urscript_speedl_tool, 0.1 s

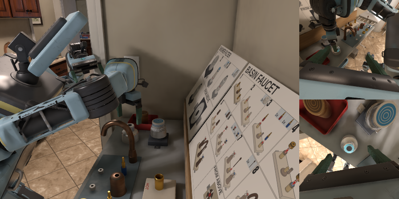R -96 394 869, 0 100 0, 73 0 -68, 110. L -267 243 966, 43 50 -75, -90 14 -42, 110. Camera 503, -1 34 94, 100 2 0

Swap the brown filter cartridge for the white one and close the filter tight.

speedl(in_tool([0.004, -0.009, 0.150, 0.00, 0.00, 0.00]), a=5) # right
rq_move(47) # right
speedl(in_tool([0.000, 0.000, 0.000, 0.00, 0.00, 0.00]), a=5) # left
rq_move(0) # left
